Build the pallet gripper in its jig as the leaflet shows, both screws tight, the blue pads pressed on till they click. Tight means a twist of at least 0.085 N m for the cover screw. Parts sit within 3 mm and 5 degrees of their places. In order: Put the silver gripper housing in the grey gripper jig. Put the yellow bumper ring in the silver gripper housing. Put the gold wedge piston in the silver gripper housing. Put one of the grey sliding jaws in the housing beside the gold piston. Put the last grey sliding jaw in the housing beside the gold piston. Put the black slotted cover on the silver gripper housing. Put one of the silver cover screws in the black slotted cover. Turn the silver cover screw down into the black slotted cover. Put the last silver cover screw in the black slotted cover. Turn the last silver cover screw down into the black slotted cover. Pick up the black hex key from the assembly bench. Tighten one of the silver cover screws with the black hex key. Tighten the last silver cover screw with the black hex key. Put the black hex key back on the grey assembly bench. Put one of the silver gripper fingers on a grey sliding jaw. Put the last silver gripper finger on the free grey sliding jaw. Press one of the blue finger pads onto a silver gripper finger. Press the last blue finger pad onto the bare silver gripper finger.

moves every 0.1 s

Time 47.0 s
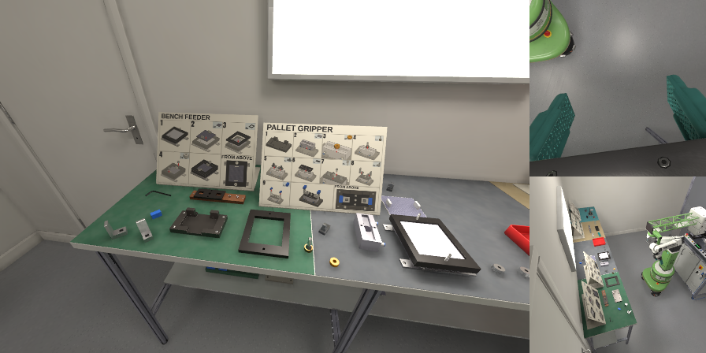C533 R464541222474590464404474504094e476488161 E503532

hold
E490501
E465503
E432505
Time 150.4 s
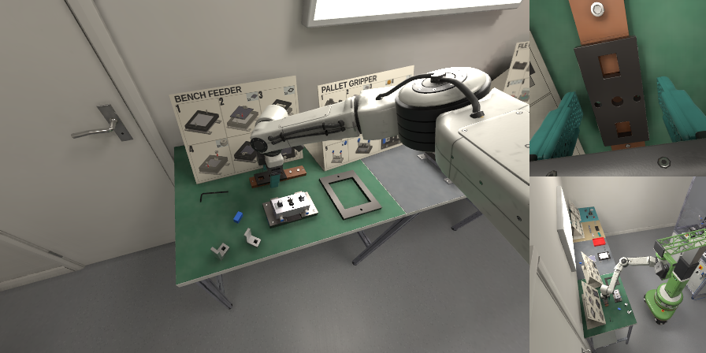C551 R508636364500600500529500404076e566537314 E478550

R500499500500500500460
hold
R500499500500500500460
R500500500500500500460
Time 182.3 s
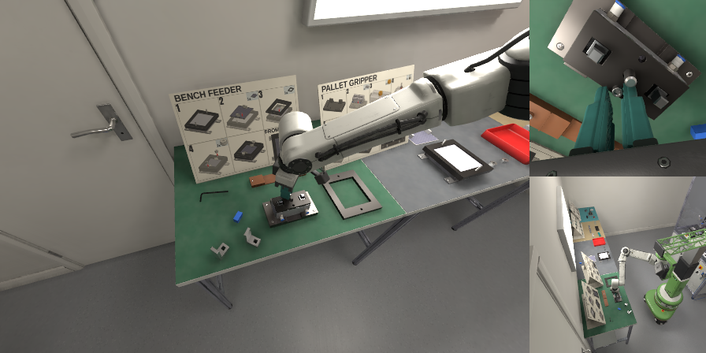C551 R519624337500600500461500408014e588520311 E478550

hold
hold
hold
R500500501500505500500
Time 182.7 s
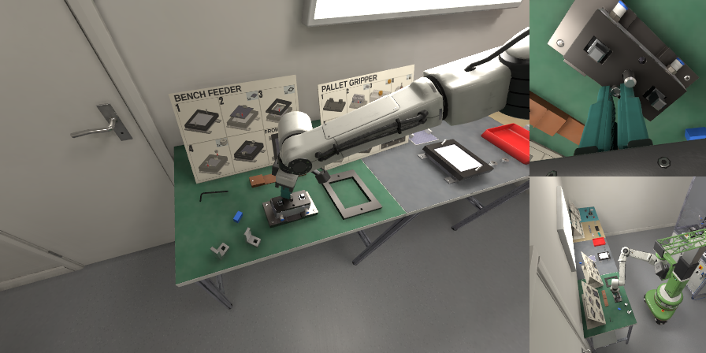C551 R519624337500600500463500407009e588520311 E478550

R501500502500525500500
R502500503500547500500e504505499
R504500503500558500500
R504500503500560500500e506506498
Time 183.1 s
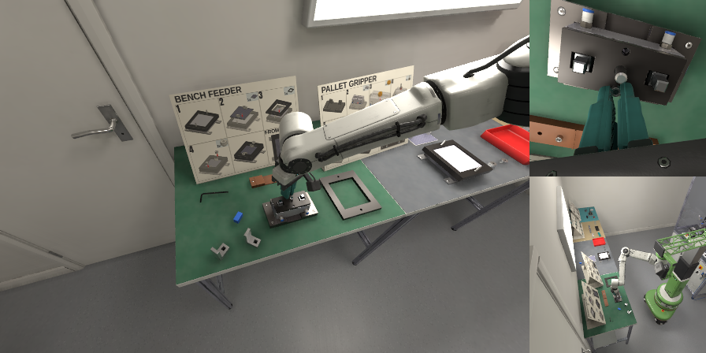C551 R520625338500600500419500442009e590523310 E478550

R505499502500561500500e507506498
R505499501500561500500e507507498
R505499500500561500500e508508497
R504499499500556499515e507509497
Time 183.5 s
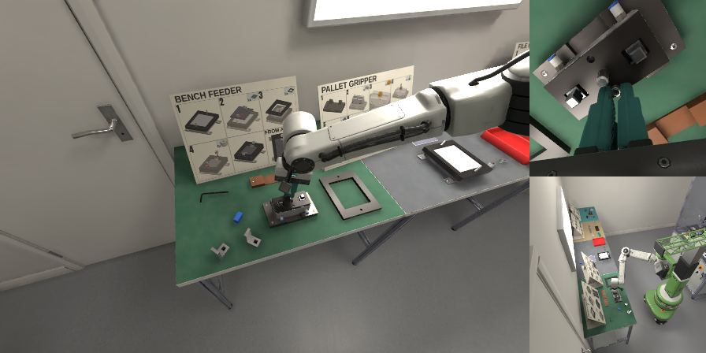C551 R522624338500600500404500527008e593526309 E478550

R503499499500536499505e504506498
R501499500500514500500
hold
hold
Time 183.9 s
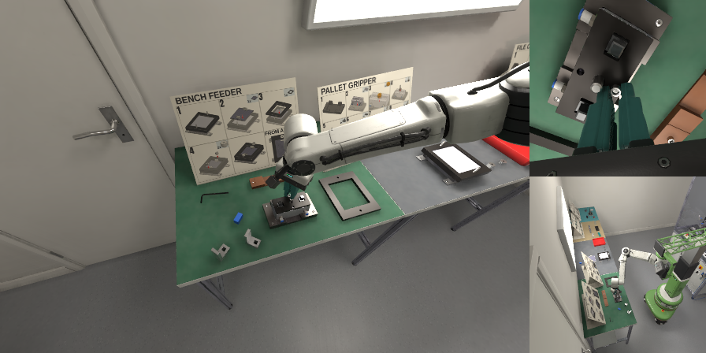C551 R523626338500600500418500557014e594529308 E478550

hold
R500500499500495500500
R498500500500475500500e496496502
R496500501500453500500
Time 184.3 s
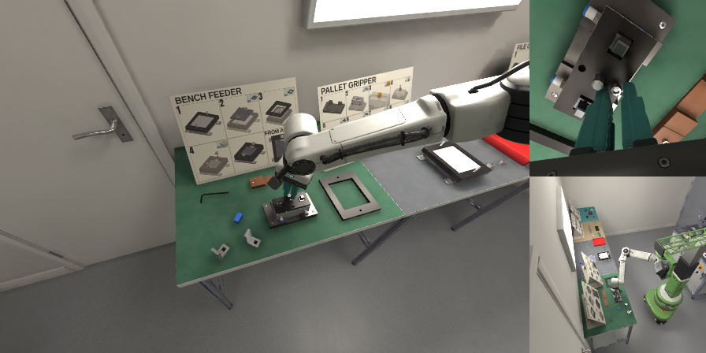C551 R522625338500600500410500543013e593528309 E478550

R495499500500442500500e492491504
R496499500500440500500e492489504
R496500499500439500500e492489503
R496500498500439500500e494492502
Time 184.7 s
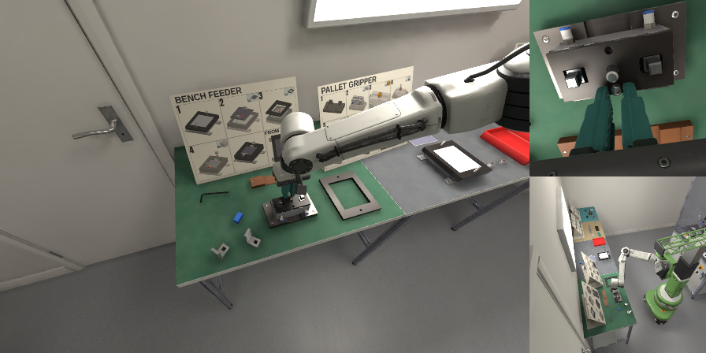C551 R520625338500600500409500459013e590524310 E478550

R497500496500439500500e493492502
R497499497500443500486e496492501
R498499498500464500500
R499500499500487500500
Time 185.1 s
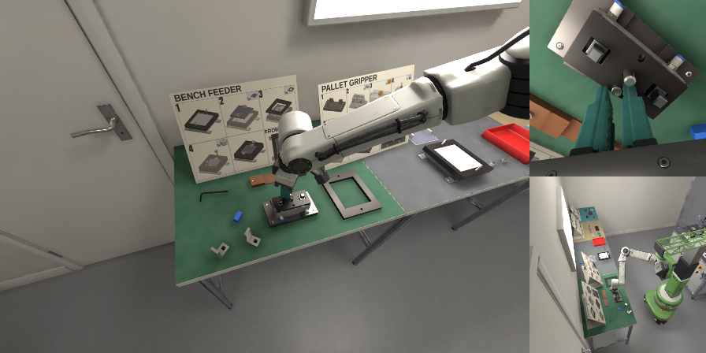C551 R519624337500600500461500408013e588520311 E478550

R500500499500498500500
hold
hold
R501500501500504500500
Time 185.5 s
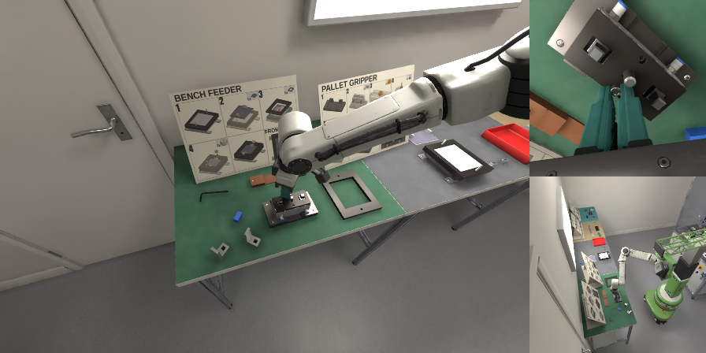C551 R519624337500600500463500407008e588520311 E478550

R502500502500525500500
R503500503500547500500e504504499
R504500503500558500500
R504500503500561500500e506507498
